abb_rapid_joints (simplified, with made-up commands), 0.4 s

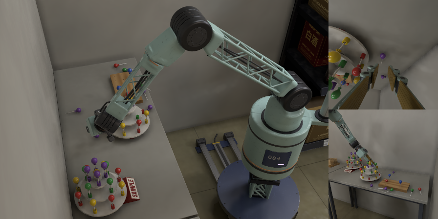R joints 66 46 97 -63 48 -51, 177 -882 97, -55 -39 -74, 56 -83 2, 33. Torso joints 50. Base. Camera 1372 -430 1397, -72 -7 -69, -11 99 0
MoveAbsJ [66.0,46.3,96.5,-62.7,48.0,-51.2], v10, fine, tool0;
g_MoveTo 33.5;
Set_torso [50.1];
Set_base [0.0,0.0,0.0];

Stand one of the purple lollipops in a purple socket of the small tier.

MoveAbsJ [67.4,49.0,96.2,-64.2,46.8,-49.5], v150, fine, tool0;
Set_base [0.1,0.0,0.0];
